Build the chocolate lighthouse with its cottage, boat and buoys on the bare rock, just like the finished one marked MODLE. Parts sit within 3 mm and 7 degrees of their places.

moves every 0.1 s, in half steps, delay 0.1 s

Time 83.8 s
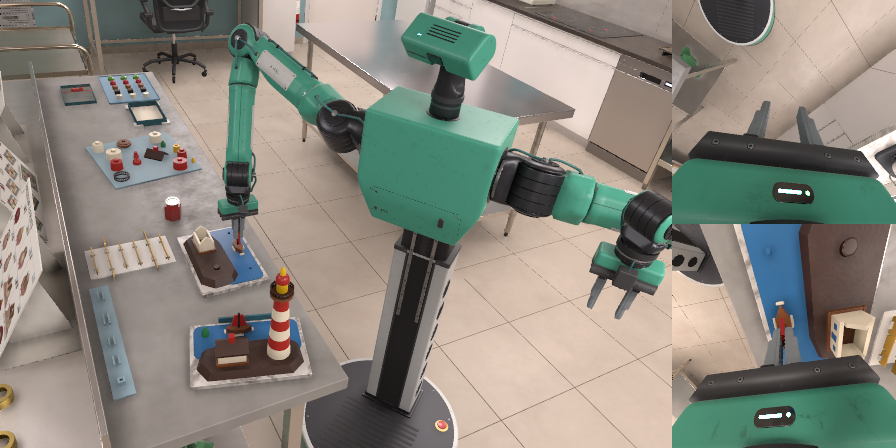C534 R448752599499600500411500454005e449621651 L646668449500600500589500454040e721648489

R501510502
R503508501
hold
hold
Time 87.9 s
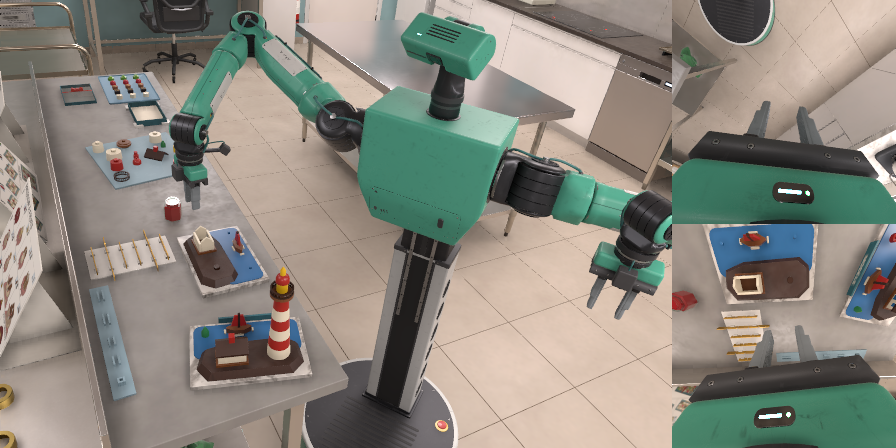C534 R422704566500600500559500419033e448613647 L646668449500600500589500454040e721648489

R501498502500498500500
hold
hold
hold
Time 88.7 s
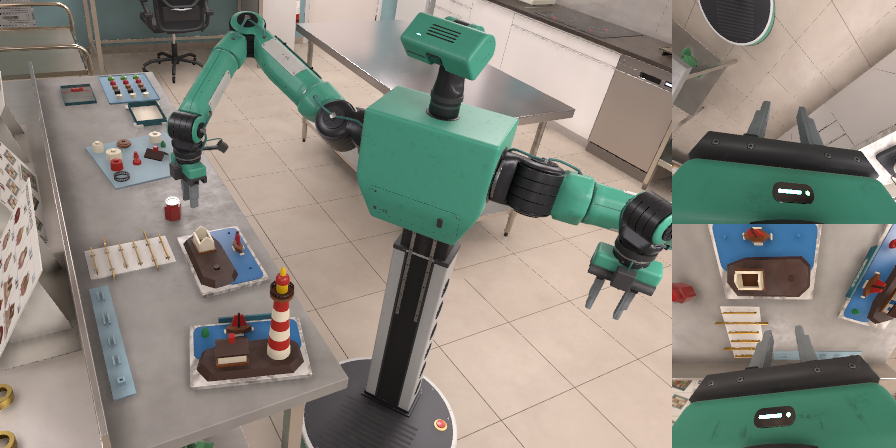C534 R421703567500600500561500421033e447613649 L645669449499600500589501454040e720648490

B484468493
B481462491
B478457490
B476453490
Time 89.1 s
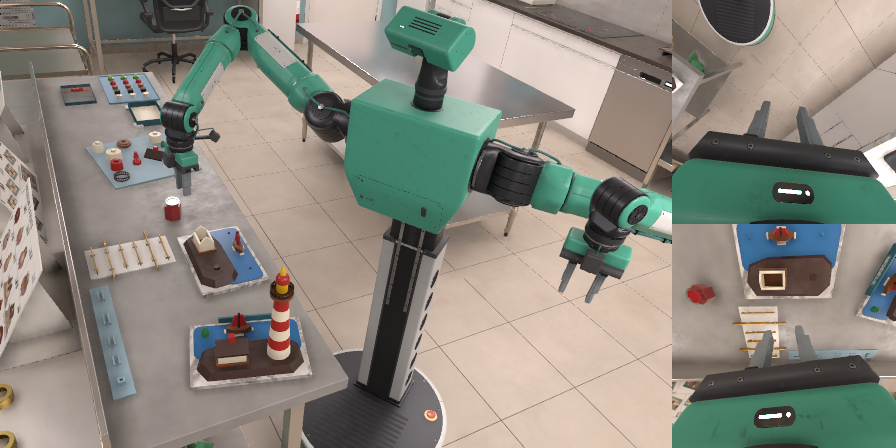C534 R412704583500600500559500420033e440613664 L633669461499600500588500452040e710648499

B473447488
B471444487
B470441487
B469439486
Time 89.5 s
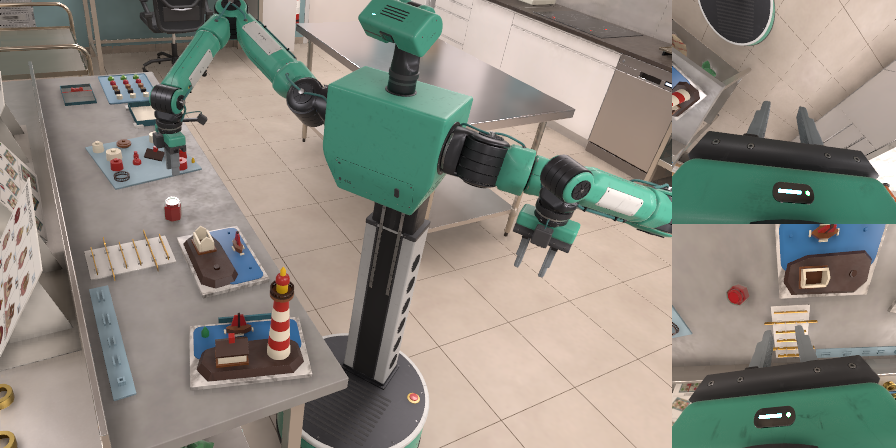C534 R398703610500600500556500417033e429613690 L615669479499600500586501449040e692648516

B468437486
B468438486
B468438486
B469440486
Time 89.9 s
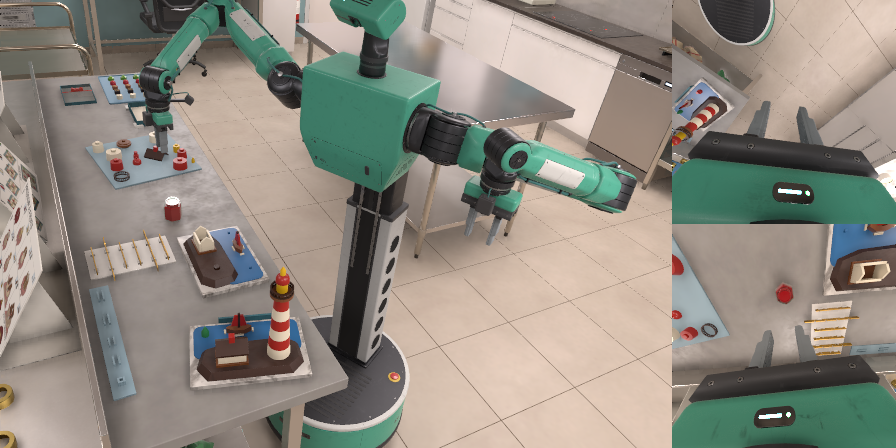C534 R382704643500600500553500415033e417613721 L593668504500600500584500446040e672648536

B470441486
B472444487
B474448489
B476452489
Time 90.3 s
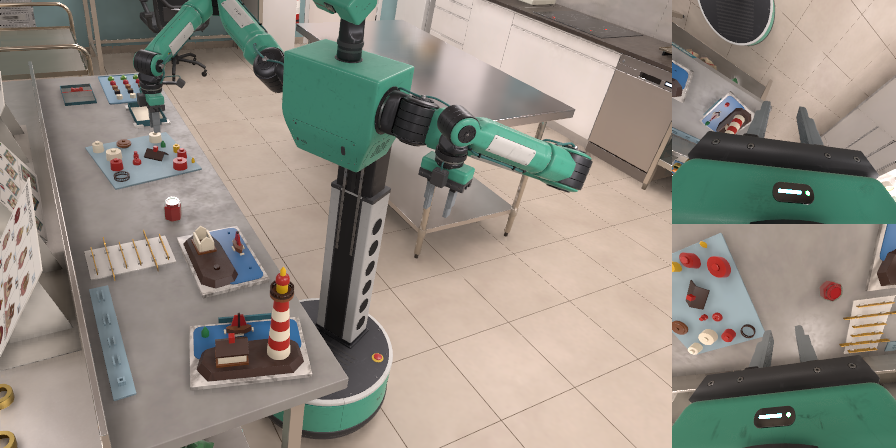C534 R368704675500600500549499413033e407613751 L573668527500600500582500442040e654648556

B478458490
B481463492
B485469493
B488476495
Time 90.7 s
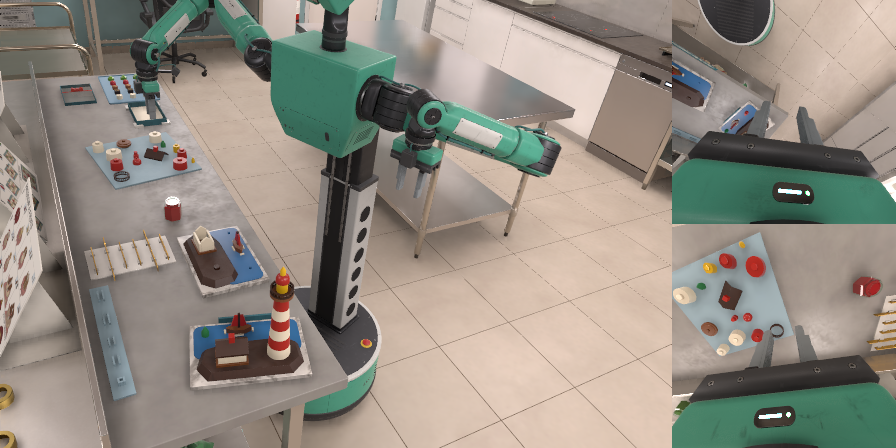C534 R359704699500600500547499412033e400613774 L560668545500600500580500440040e642648571

B491484496
B495491498
hold
hold
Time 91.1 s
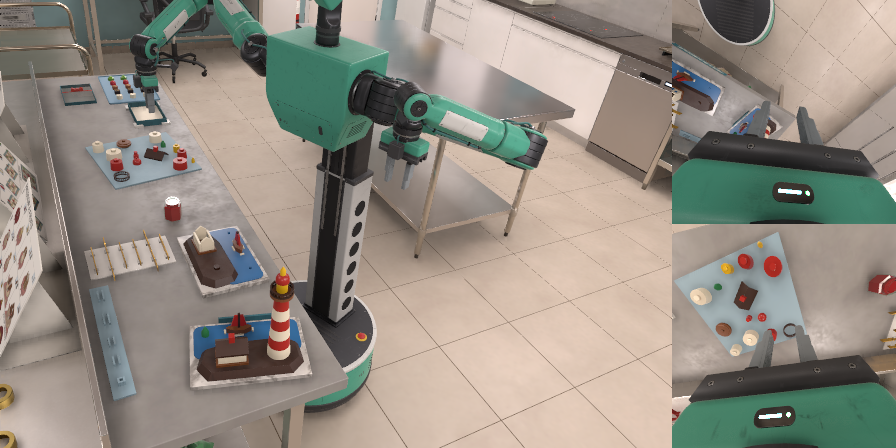C534 R356704709500600499546499411033e397613783 L554668553500600500579500439040e637648578

hold
hold
hold
R491518516500510500500
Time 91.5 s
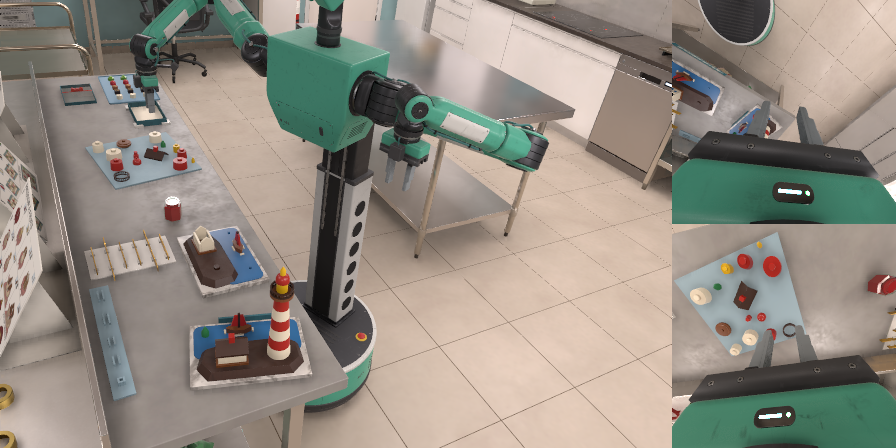C534 R356704708500600500546500411033e397613783 L555669552500600500579500439040e637648577

R480538523500522500500
R472550529500530500500
R467556532500534500500
R468560536500534500500
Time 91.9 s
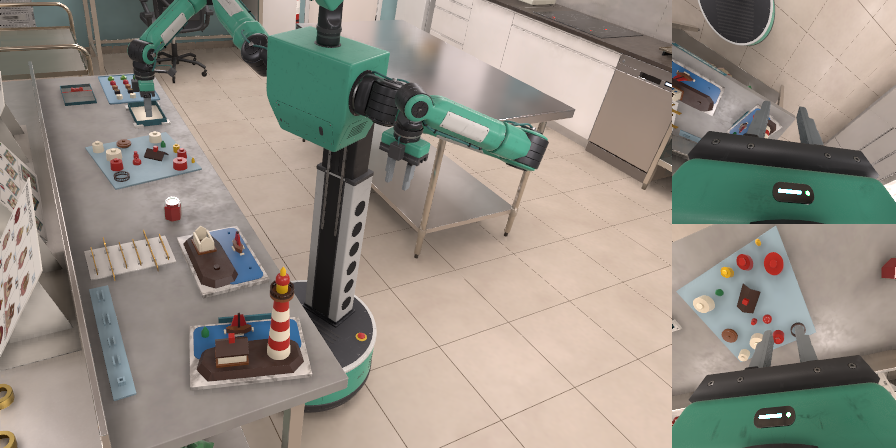C534 R352711713500600500533500405033e395614782 L555668552500600500579500439040e637648578

R468560536500534500500
R466560537500534500500
R466560537501536502500
R468560536501536502500
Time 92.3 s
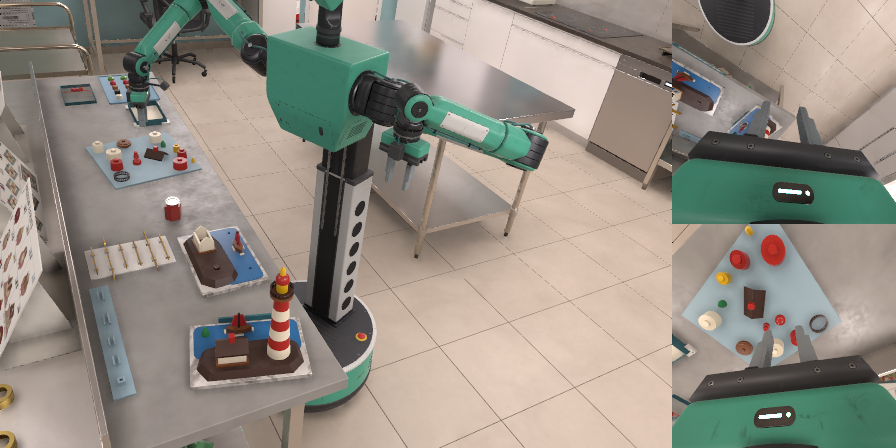C534 R344724720501600500507500400033e391618780 L555668552500600500579500439040e637648578

R468558536500534500500
R467558534500534500500
R469558534501534502500
R471560533501532502500
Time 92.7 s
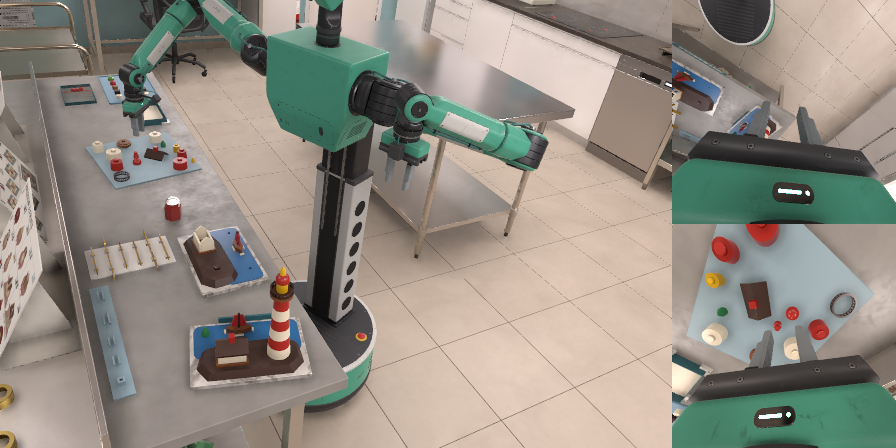C534 R336738728500600500480500402033e386623777 L555668552500600500579500439040e637648578

R474554528500528500500
R485542518500518500500
R496530508
hold
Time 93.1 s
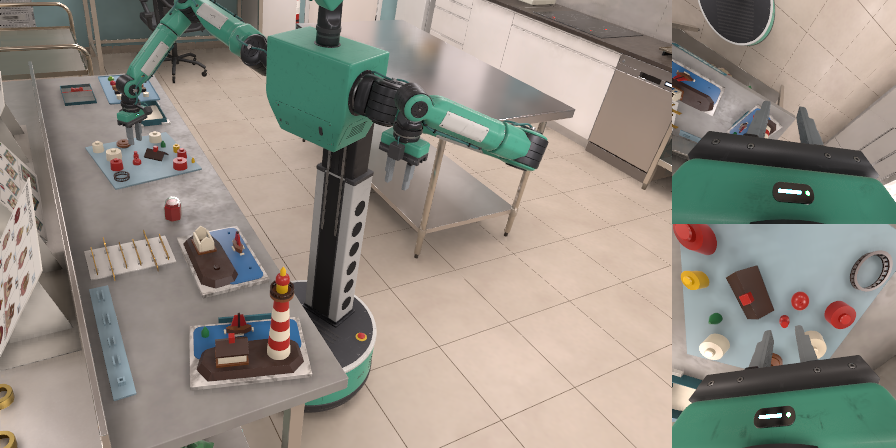C534 R331750734500600500461500408033e381629775 L555668552500600500579500439040e637648578

R503502501
hold
hold
hold
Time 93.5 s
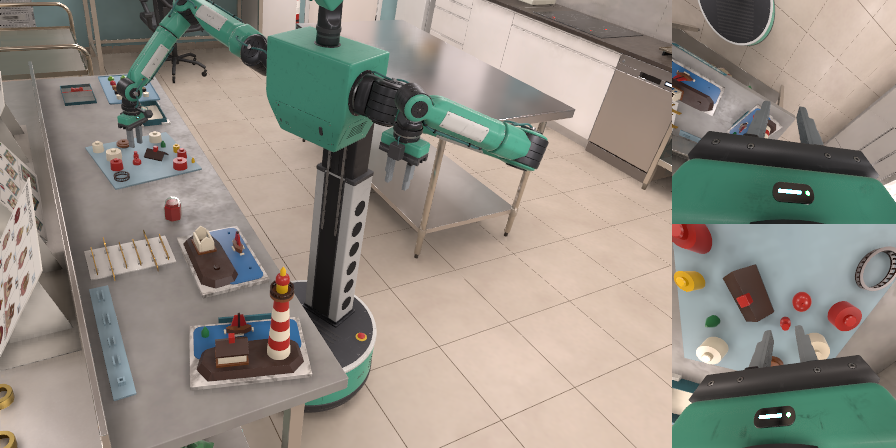C534 R331752734500600500461500408033e380631774 L555668552500600500579500439040e637648578

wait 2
R498516501
R494536500
R496546499
R498546501
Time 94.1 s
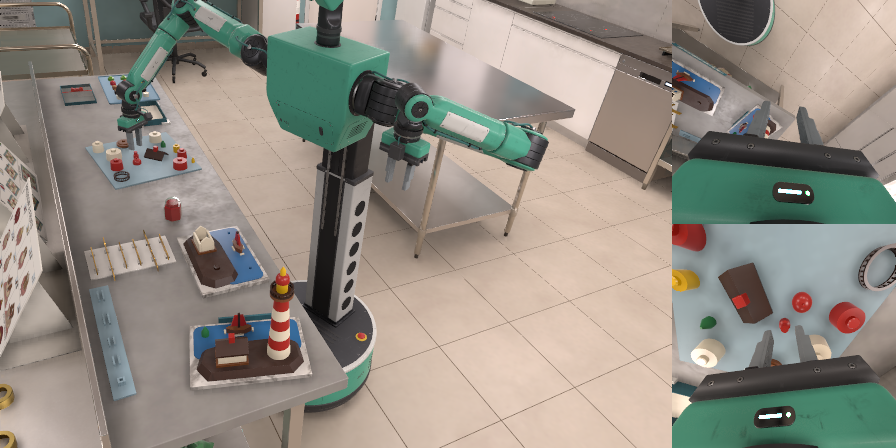C534 R330756734500600500461500408033e379633773 L555668552500600500579500439040e637648578

R503538501
R504526501
R503510501
hold
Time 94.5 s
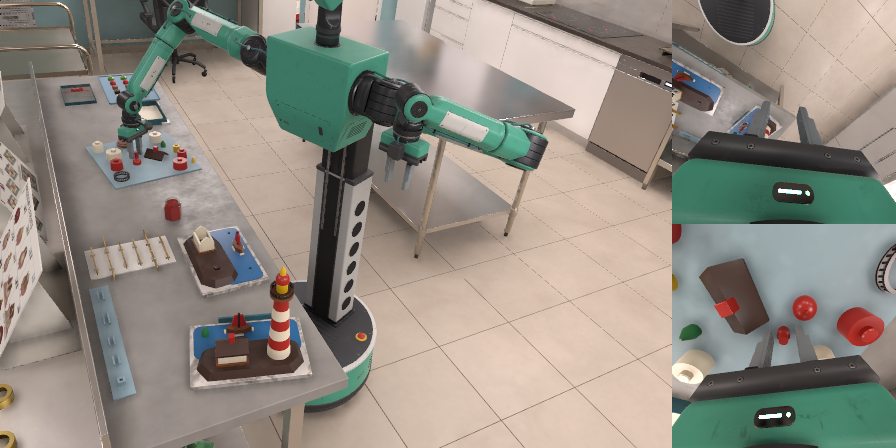C534 R329764734500600500461500408033e376639770 L555668552500600500579500439040e637648578

hold
R503498501500500500467
hold
hold
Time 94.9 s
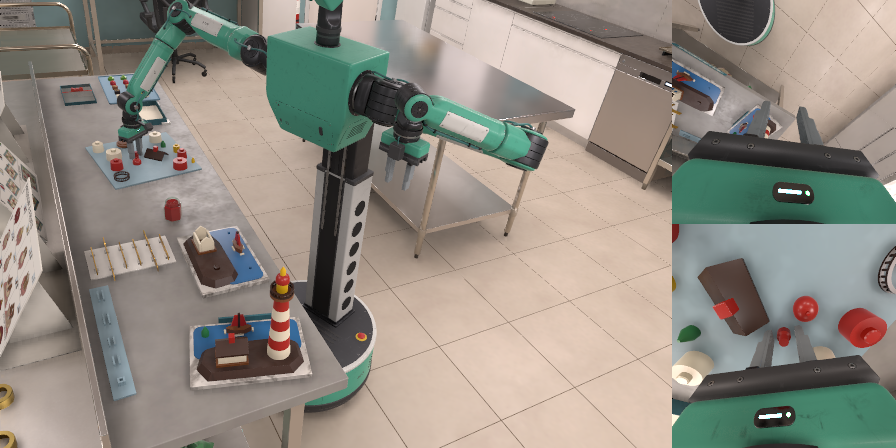C534 R330765734500600500461500408021e376639770 L555668552500600500579500439040e637648578

hold
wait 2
R500476500
R500450500
R503428497e524462521
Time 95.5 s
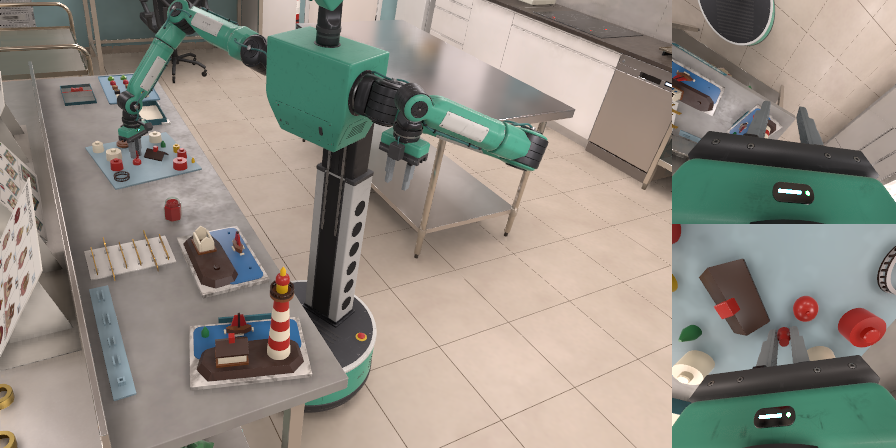C534 R329763734500600500461500408019e376638771 L555668552500600500579500439040e637648578

R511424488e527464523
R525438466
R538460443
R547476421
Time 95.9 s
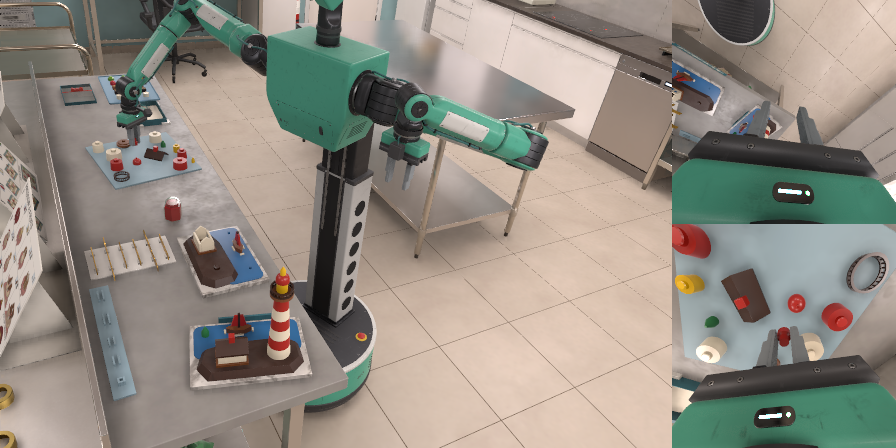C534 R332749730500600500461500408019e381630775 L555668552500600500579500439040e637648578

R554482410
R558484409
R561486410
R562488409
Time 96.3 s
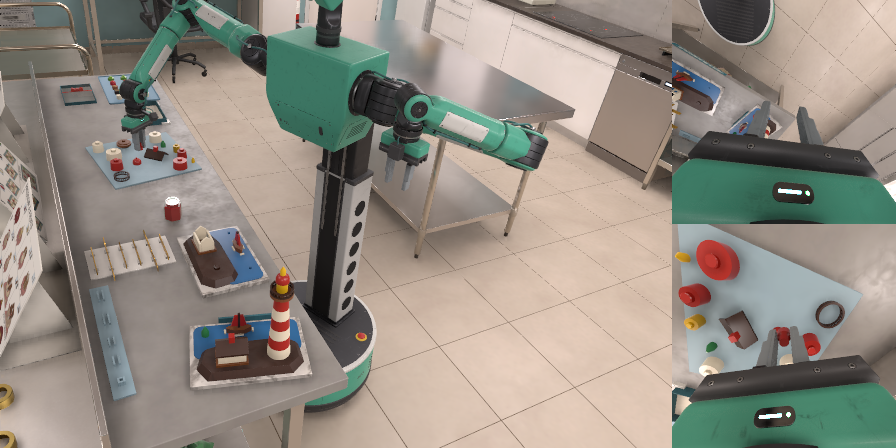C534 R343744711500600500461500408019e379632773 L555668552500600500579500439040e637648578

R561490410
R562494409
R565496411
R567496410498500501500
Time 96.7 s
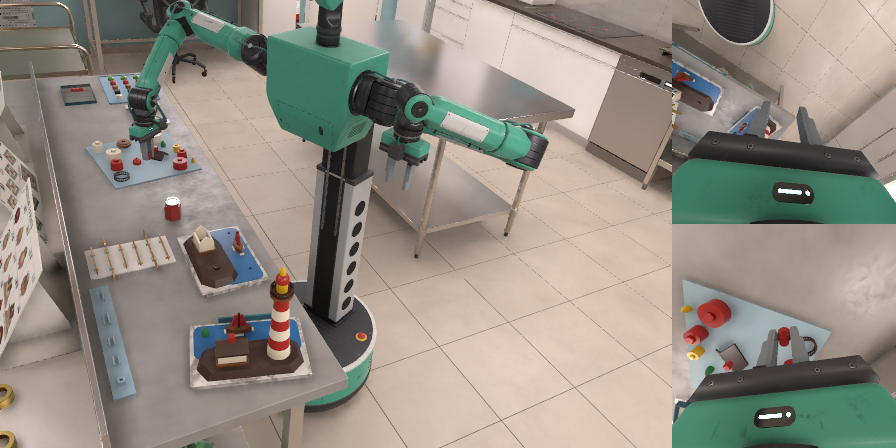C534 R356743691500600501461500408019e374642768 L555668552500600500579500439040e637648578

R567494412
R568494414
R571494415
R571496417e473574425
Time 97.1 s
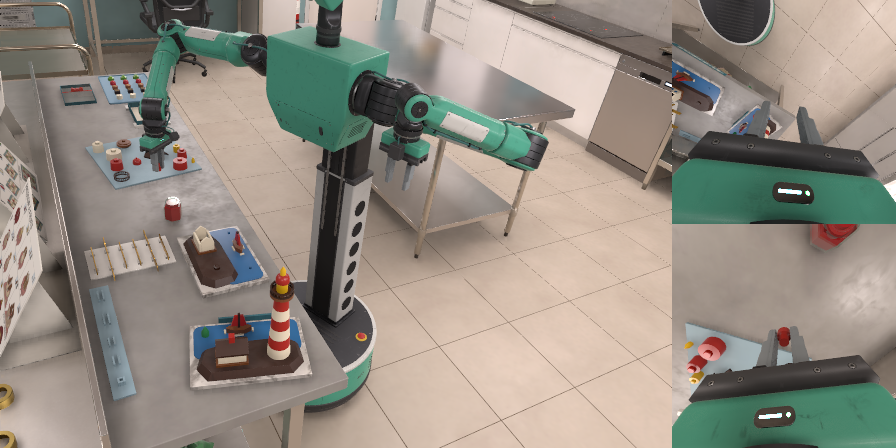C534 R370742671500600500461500408019e367657758 L555668552500600500579500439040e637648578

R572496419e475568418
R574496418
R574496418
R574496418
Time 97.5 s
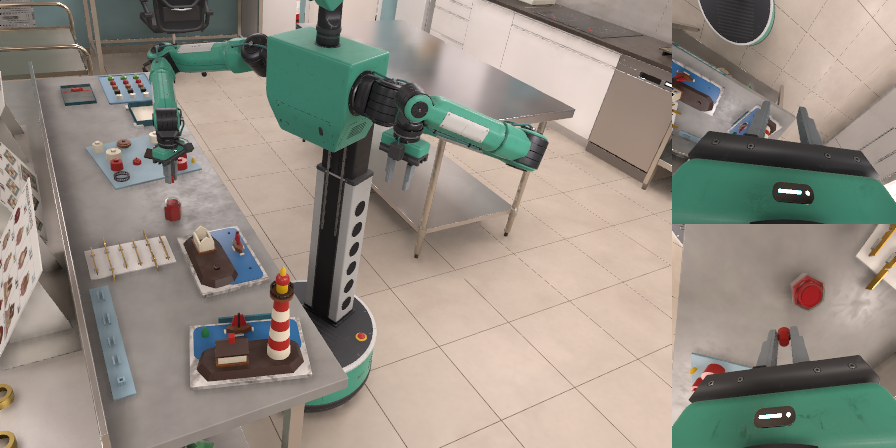C534 R386742652500600500461500408019e362673740 L555668552500600500579500439040e637648578

R574496418
R574496420
R573494421
R573496421
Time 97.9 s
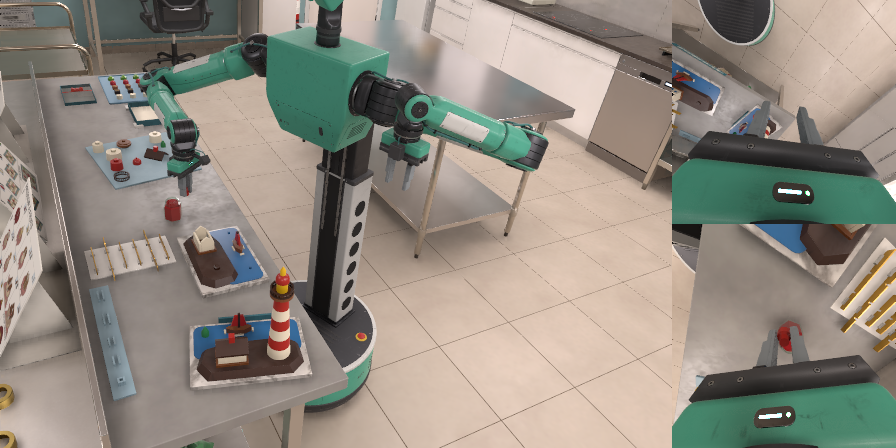C534 R402741634500600500461500408019e362688716 L555668552500600500579500439040e637648578

R574496418
R574496420
R575496422
R578496423
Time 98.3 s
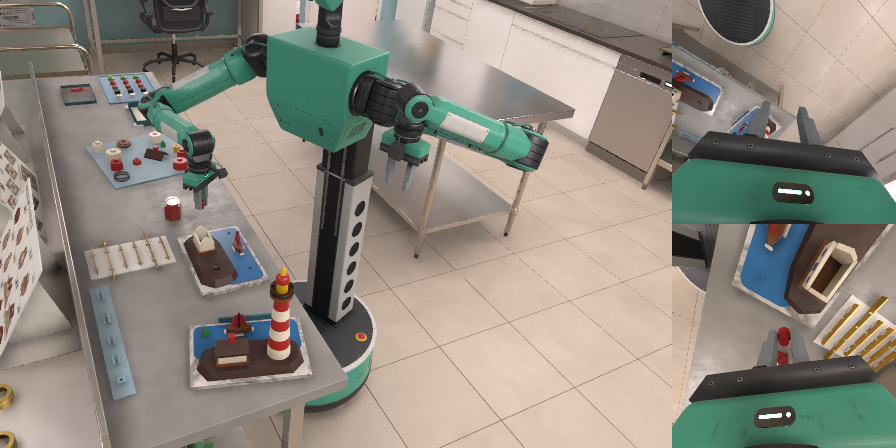C534 R418741615499600501461500408019e367697691 L555669552500600500579500439040e637648578

R580496425
R580498429
R580500429e545488401
R580504431e546482404
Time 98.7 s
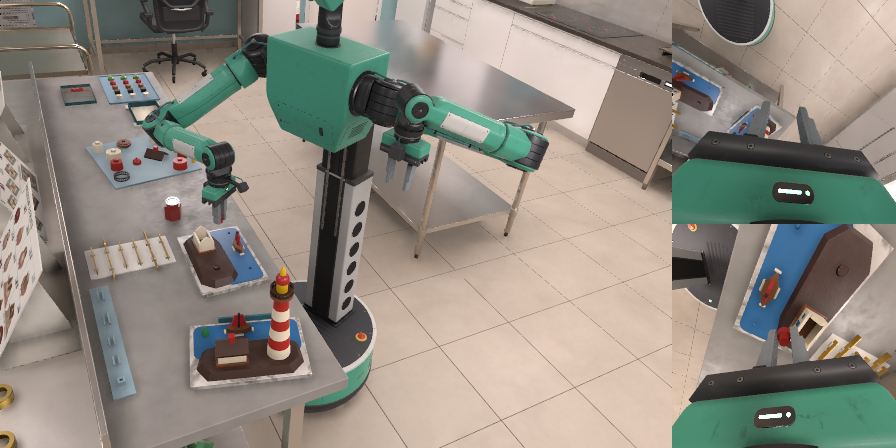C534 R435741598499600501461500408019e378701668 L555669552500600500579500439040e637648578

R580512431
R578530436
R571544442497502499500
R554554459
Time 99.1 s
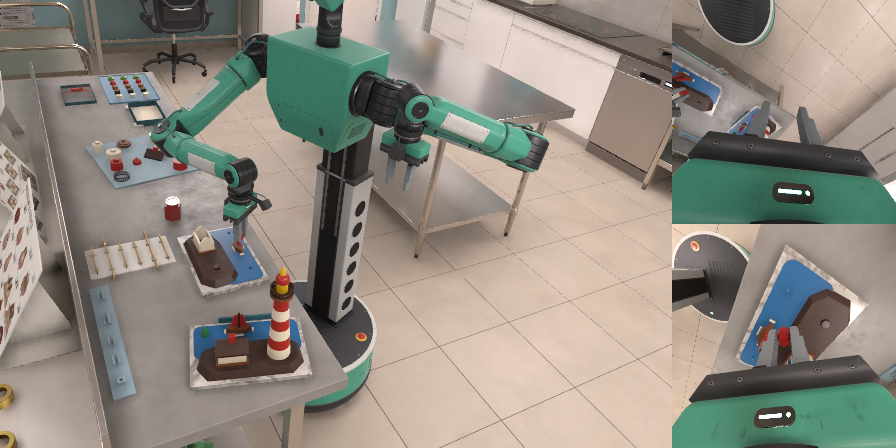C534 R452745582499600501461500408019e391700648 L555669552500600500579500439040e637648578

R535556473
R518548490
R504536499
R499520503
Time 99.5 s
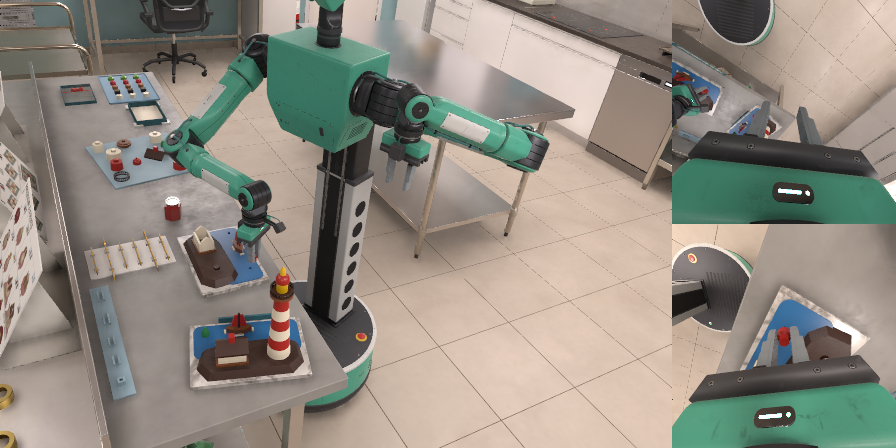C534 R461756575499600500460500408019e400704643 L555669552500600500579500439040e637648578

hold
hold
hold
hold
hold
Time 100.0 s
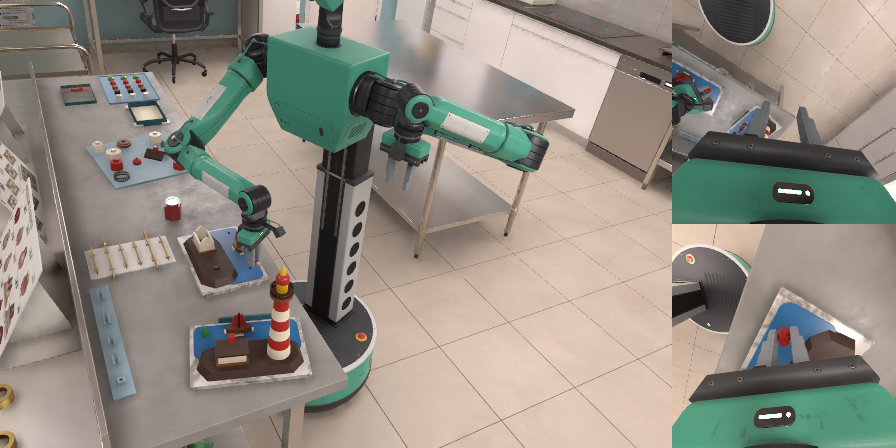C534 R461759574499600500460500408019e400705644 L555669552500600500579500439040e637648578

R497498505
hold
hold
R499498503
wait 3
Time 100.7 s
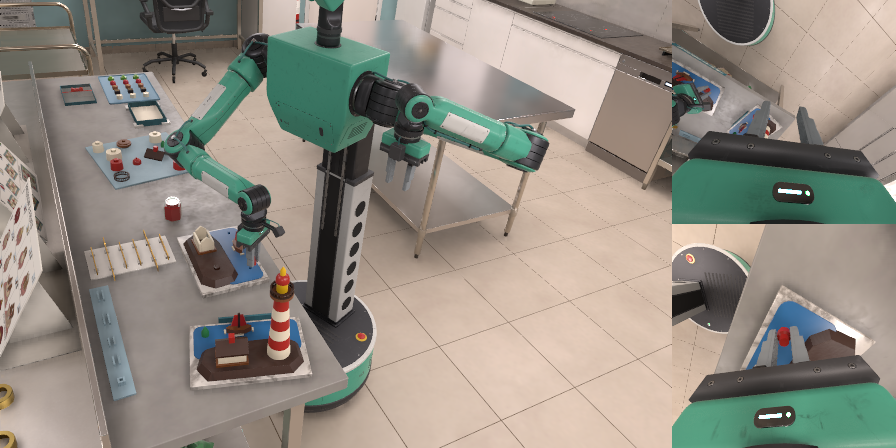C534 R461759575499600500460500408019e400705644 L555669552500600500579500439040e637648578

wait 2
R494502506
R488508508501500497500
R490512508
R495516504
R501516502
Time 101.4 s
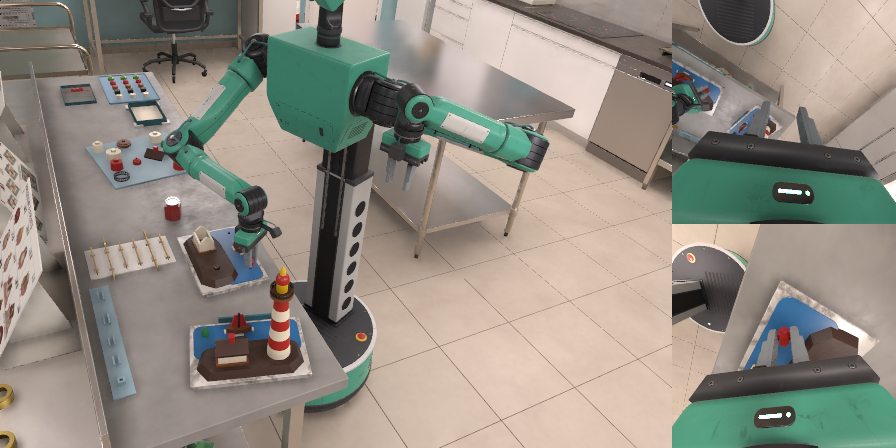C534 R459761576501600500460501408019e399705646 L555669552500600500579500439040e637648578

R503514501
R501508502e507508502
Re507506502
hold
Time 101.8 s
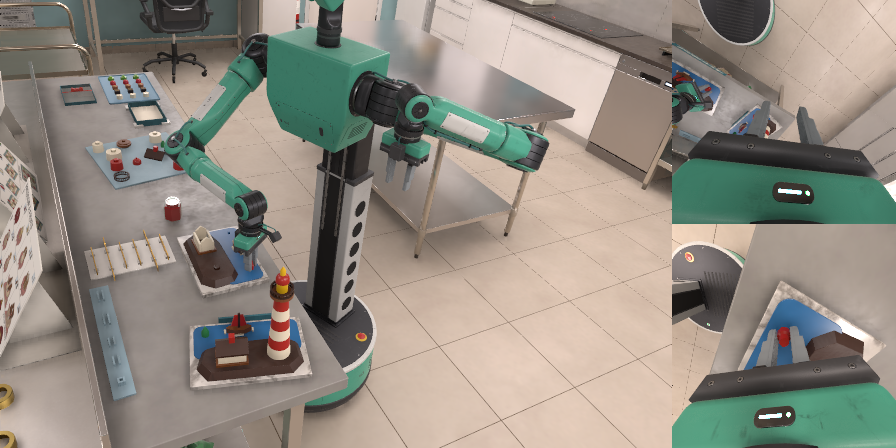C534 R459764576500600501460501408019e400706646 L555669552500600500579500439040e637648578

hold
hold
R501498502500500500512
hold
hold
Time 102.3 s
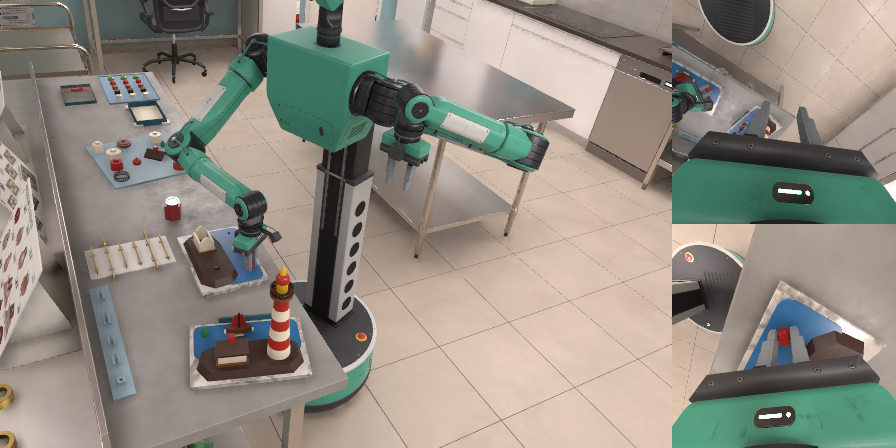C534 R459764576500600501460501408019e400707646 L555669552500600500579500439040e637648578

hold
R499498504
hold
hold
hold
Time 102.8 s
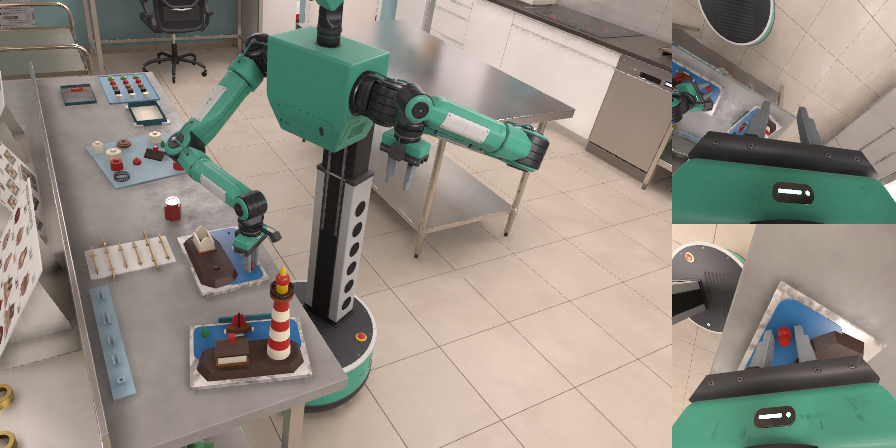C534 R459764576500600501460501408031e400707646 L555669552500600500579500439040e637648578

R499476503
R497452503
R485438511498498501500
R470432523
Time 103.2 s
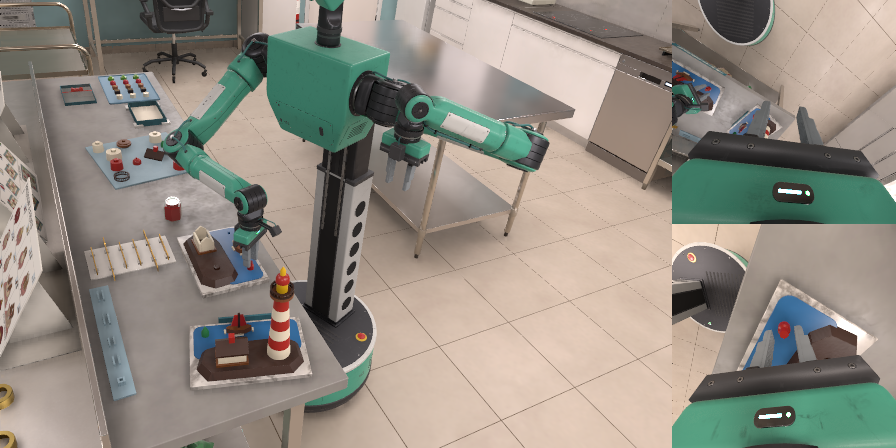C534 R459758576500600500461501408031e399705646 L555669552500600500579500439040e637648578

R446434539500496500500
R427444552502494499500e439478544
R419458559502494499500e435482558
R416470564501494502500e434480568
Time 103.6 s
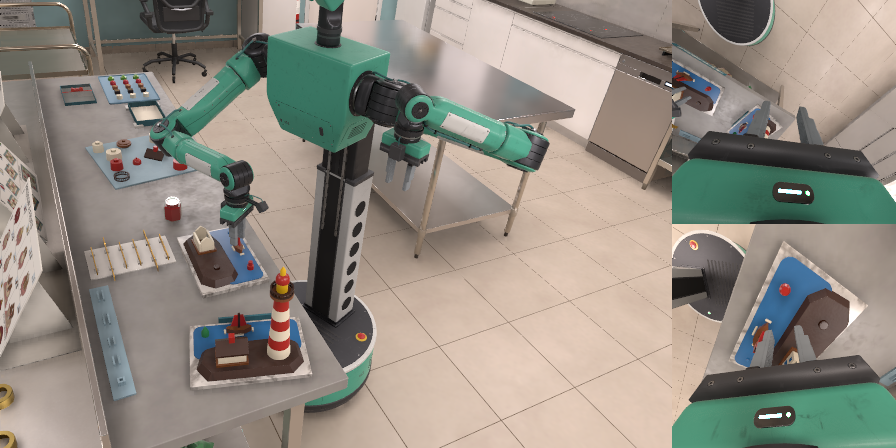C534 R446745585501600500464500407031e388700652 L555669552499600500579500439040e637648578

R417484568501492502500e439480575
R417494572500492500500e443482587
R417498574500494500500
R418500576500494500500
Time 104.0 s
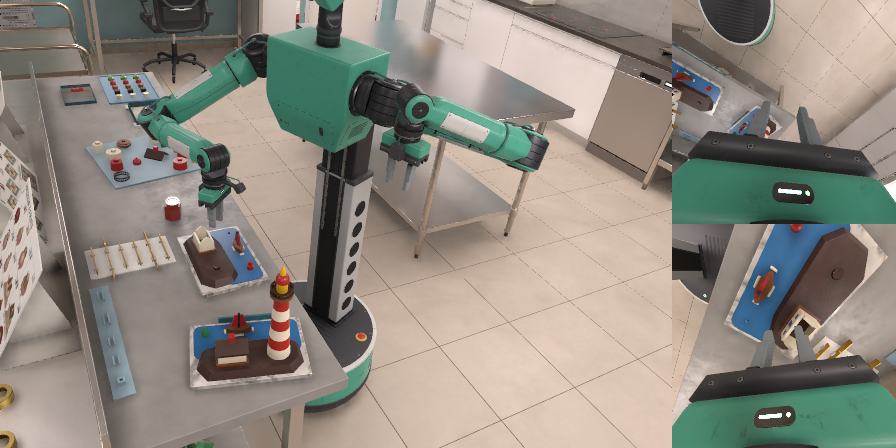C534 R428741599500600500469500405031e373696669 L555669552499600500579500439040e637648578

R423502579502492499500
R424502582503492501503
R431502584501492502500
R435502589500492500500
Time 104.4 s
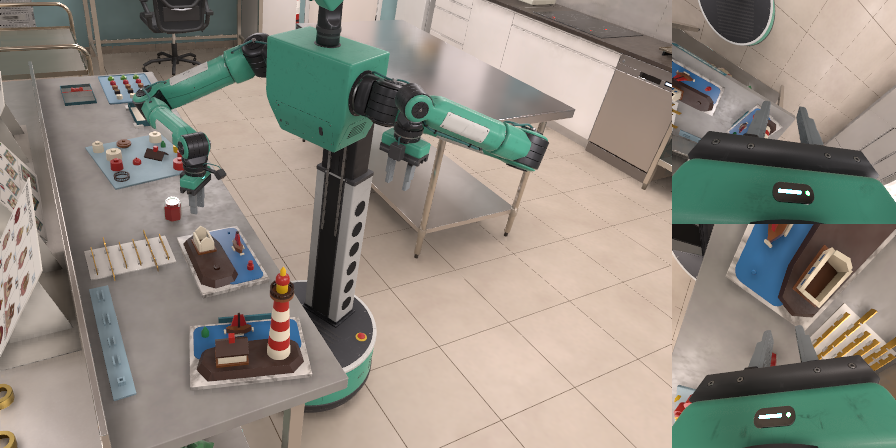C534 R411742616500600500474500403034e364690692 L555669552499600500579500439040e637648578

R438500591500492500500
R438502592500492500500
R440502592500494500500
R439502590503494501500
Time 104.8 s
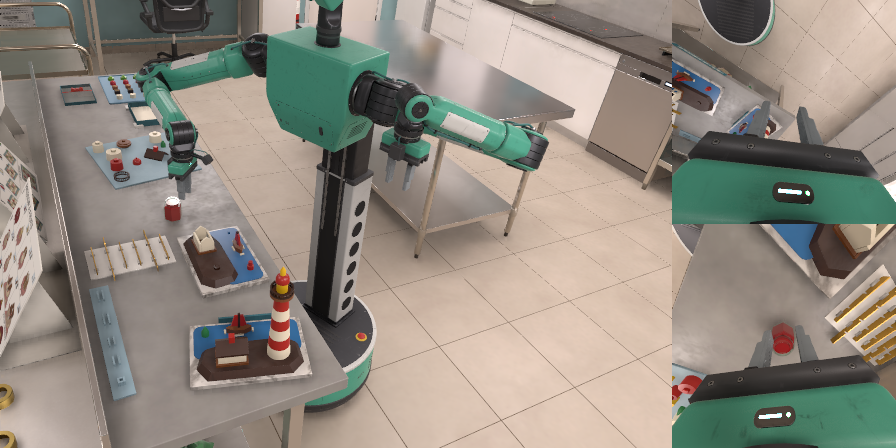C534 R398742636500600500480500402034e359681717 L555669552499600500579500439040e637648578

R438502592503492501500
R440502592500492500500
R440502592500492500500
R440502592500492500500
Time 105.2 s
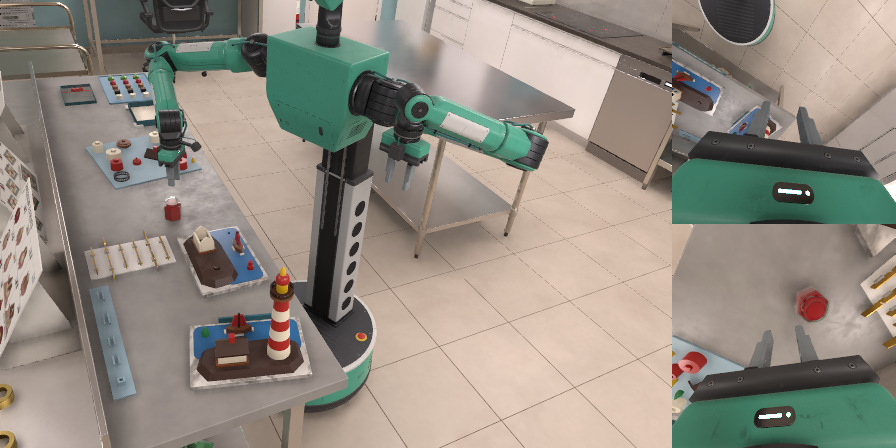C534 R385743656500600500486500401034e361669740 L555669552500600500579500439040e637648578

R440502592500494500500
R440502592500494500500
R442502591500492500500
R445502592502492499500
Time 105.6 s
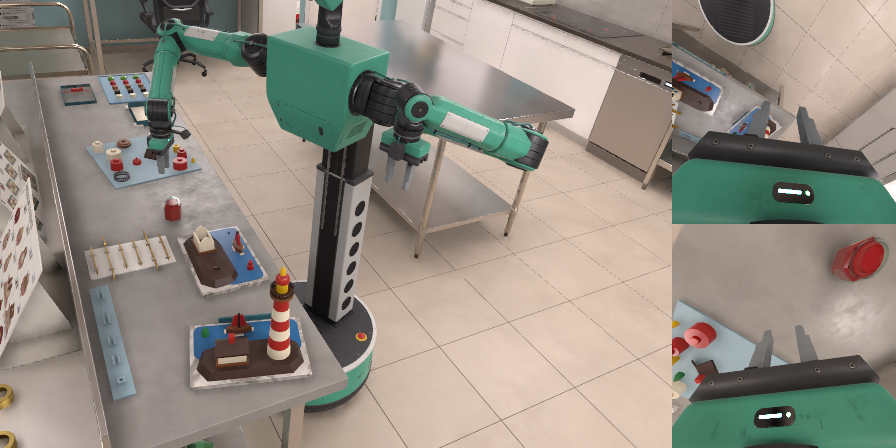C534 R371743676500600500491500400034e368654759 L555668552500600500579500439040e637648578

R450502597502492499500
R453502600501492502500
R461502604501492502500e542440543
R468502606500494500500e546446542
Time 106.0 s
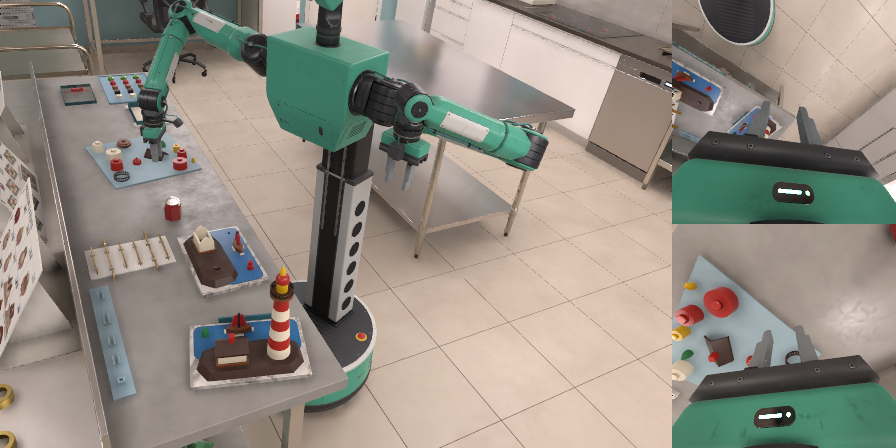C534 R361744698500600501498501400034e376639771 L555668552500600500579500439040e637648578

R473504602500494500500
R478506604500492500500
R481506606500492500500
R482506609500494500500
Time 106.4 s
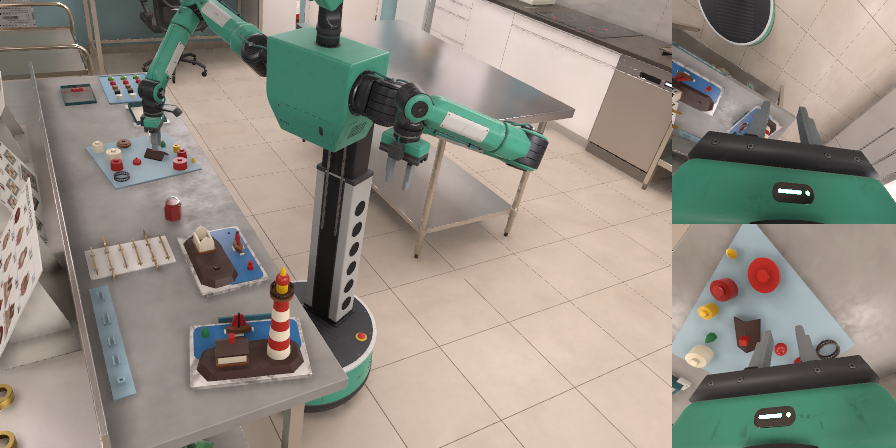C534 R355745721500600500503500400034e386628778 L555668552500600500579500439040e637648578

R484506609500494500500
R483506607500492500500e528472514
R484506604500492500500e526482514
R484506602501494502500e524490515
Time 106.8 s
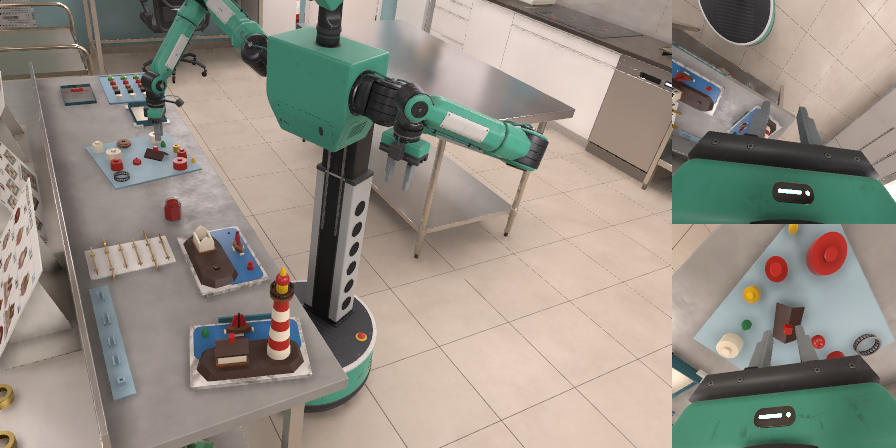C534 R351746744500600500508500400034e392619782 L555668552500600500579500439040e637648577

R486508585503494501500e516498511
R491510566
R496516537500498500500
R498520513
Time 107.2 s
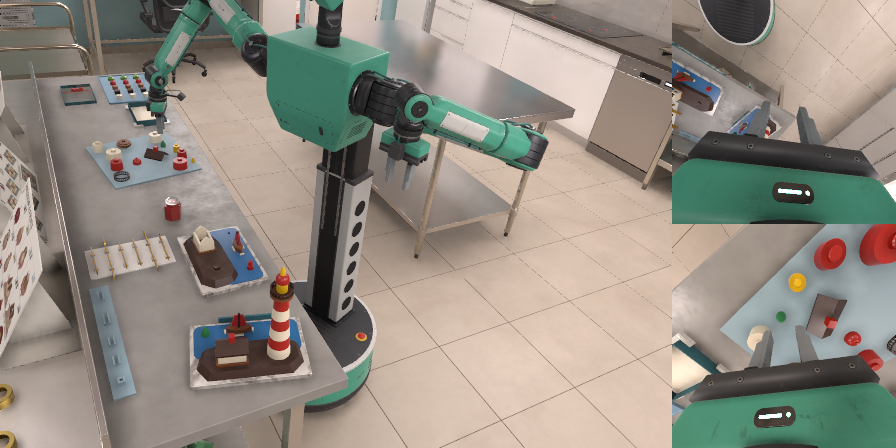C534 R348748761500600500512500401034e396618784 L555668552500600500579500439040e637648578

R501514502
hold
hold
R502498499
